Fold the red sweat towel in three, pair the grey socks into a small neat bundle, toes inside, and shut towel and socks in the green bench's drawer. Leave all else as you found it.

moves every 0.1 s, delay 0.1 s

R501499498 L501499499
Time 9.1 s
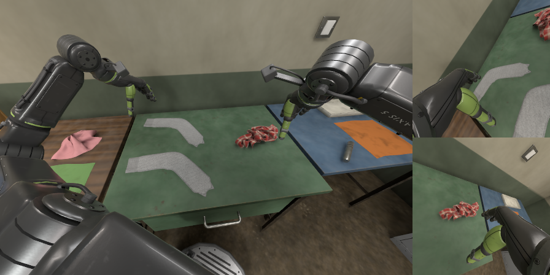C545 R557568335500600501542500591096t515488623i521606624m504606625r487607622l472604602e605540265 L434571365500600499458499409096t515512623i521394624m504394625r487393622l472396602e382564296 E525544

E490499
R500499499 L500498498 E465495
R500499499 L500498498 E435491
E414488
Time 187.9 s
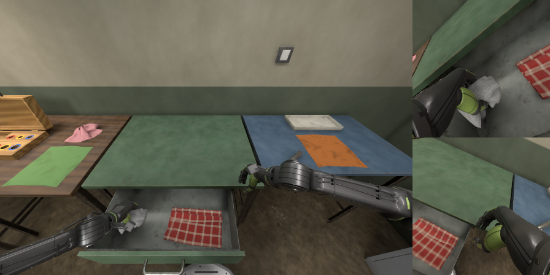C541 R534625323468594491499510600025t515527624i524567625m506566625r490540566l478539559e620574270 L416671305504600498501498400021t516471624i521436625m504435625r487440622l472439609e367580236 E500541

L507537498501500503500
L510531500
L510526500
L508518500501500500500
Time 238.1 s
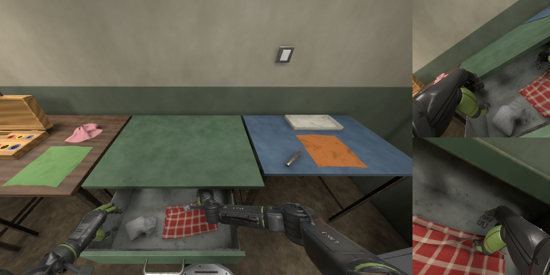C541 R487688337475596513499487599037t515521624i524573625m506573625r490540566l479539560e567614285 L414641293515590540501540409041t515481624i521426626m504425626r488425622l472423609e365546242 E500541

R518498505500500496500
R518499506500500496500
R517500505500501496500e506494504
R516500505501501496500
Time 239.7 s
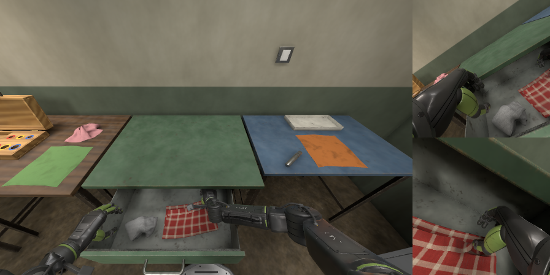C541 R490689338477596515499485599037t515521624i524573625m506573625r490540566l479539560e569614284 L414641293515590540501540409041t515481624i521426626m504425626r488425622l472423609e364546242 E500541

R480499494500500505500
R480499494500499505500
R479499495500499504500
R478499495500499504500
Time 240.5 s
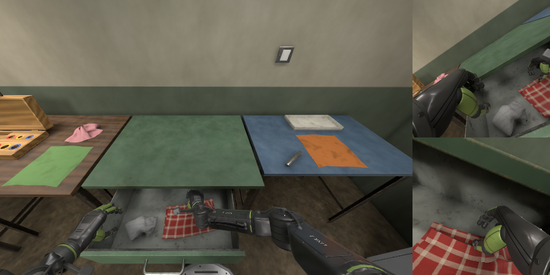C541 R471689334465593514499485599037t515521624i524573625m506573625r490540566l479539560e557617282 L414641293515590540501540409041t515481624i521426626m504425626r488425622l472423609e365546242 E500541

R478499496500500503500e481502497
R478499497500500503500e480502497
R478499497500499503500e481502497
R479499497500499503500e480501497
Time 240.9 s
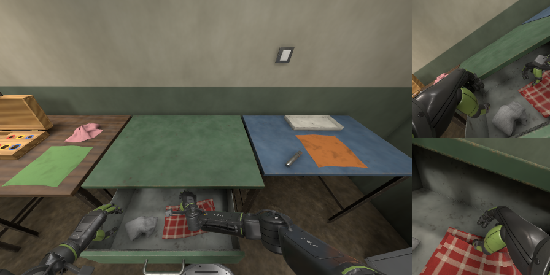C541 R462689332461591514499484599037t515521624i524573625m506573625r490540566l479539560e549618281 L414641293515590540501540409041t515481624i521426626m504425626r488425622l472423609e365546242 E500541

R480498499500500502500e479499498
R483498503
R486498507
R489498510
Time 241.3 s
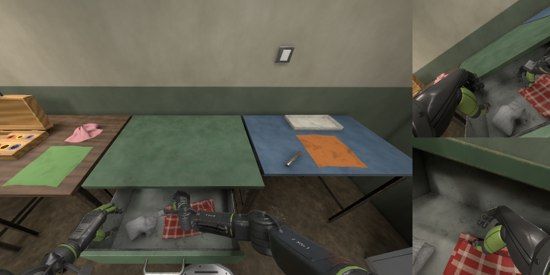C541 R453689333458590514499485599037t515521624i524573625m506573625r490540566l479539560e541618280 L414641293515590540501540409041t515481624i521426626m504425626r488425622l472423609e365546242 E500541

R491498511500500501500
R494498511
R497499509
R499499505
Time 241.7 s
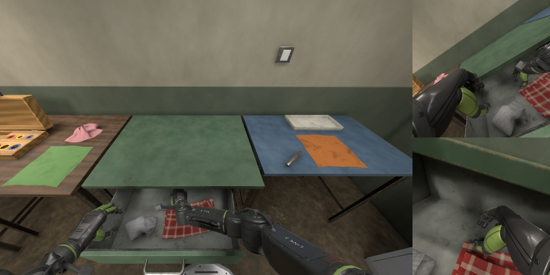C541 R449689337458590513499485599037t515521624i524573625m506573625r490540566l479539560e535616281 L414641293515590540501540409041t515481624i521426626m504425626r488425622l472423609e365546242 E500541

hold
hold
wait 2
R505492497501500499500
R511485495
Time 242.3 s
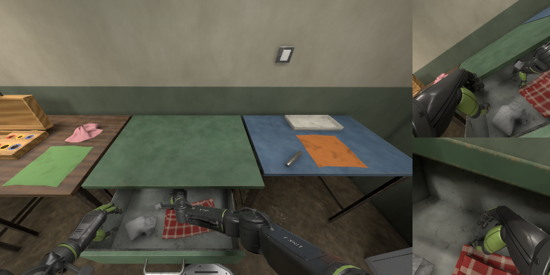C541 R449689338458590513499485599037t515521624i524573625m506573625r490540566l479539560e533615281 L414641293515590540501540409041t515481624i521426626m504425626r488425622l472423609e365546242 E500541

R521483493500501498500e530499509
R531486491499501496500
R538490490499500495500
R541494490499500495500
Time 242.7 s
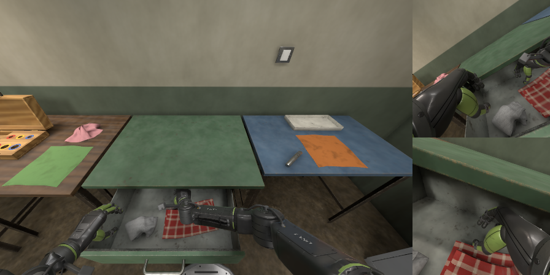C541 R457683336461591514499484599037t515521624i524573625m506573625r490540566l479539560e545616284 L414641293515590540501540409041t515481624i521426626m504425626r488425622l472423609e365546242 E500541

R542497490498501495500e537497502
R542497490498501494500e535495502
R542497491499500494500e534494500
R542499491499500494500e533494498
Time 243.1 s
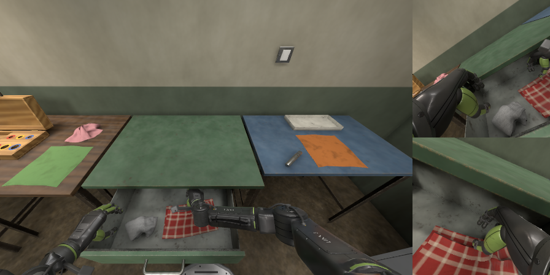C541 R475681332469594513499486599037t515521624i524573625m506573625r490540566l479539560e562615285 L414641293515590540501540409041t515481624i521426626m504425626r488425622l472423609e364546242 E500541

R541502493499501494500e529494498
R540505495498501493500
R532505497498501494500
R523504498499500495500
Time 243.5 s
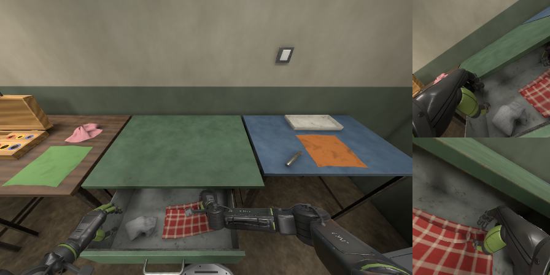C541 R493682329478597511499488599037t515521624i524573625m506573625r490540566l479539560e575612284 L414640293515590540501540409041t515481624i521426626m504425626r488425622l472423609e364546242 E500541

R512502499
hold
hold
R495502501501500502500
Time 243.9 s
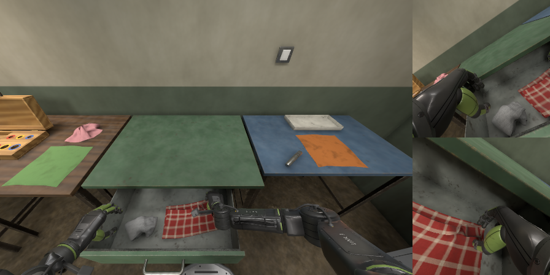C541 R499684329483598511499489599037t515521624i524573625m506573625r490540566l479539560e578611283 L414640293515590540501540409041t515481624i521426626m504425626r488425622l472423609e364546242 E500541

R489504502502500504500
R487506503502500505500
R487507503502500506500
R490509503501500505500e490504499
